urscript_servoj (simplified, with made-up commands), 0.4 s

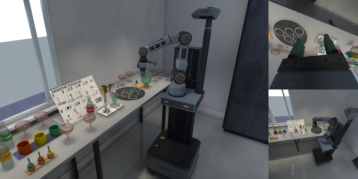R joints 57 -11 124 0 67 7, 223 -252 304, 0 0 -100, 90 44 0, 60. Torso joints 494. Base. Camera 1522 456 811, -78 -48 -40, -52 86 -2
servoj([0.9944, -0.1871, 2.1665, -0.0035, 1.1637, 0.1186])
rq_move(91)
set_torso([0.494])
set_base([0.000, 0.000, 0.0000])

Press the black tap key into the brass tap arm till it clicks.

servoj([0.9956, -0.1873, 2.1665, -0.0031, 1.1639, 0.1175])
set_base([0.000, 0.000, -0.2285])
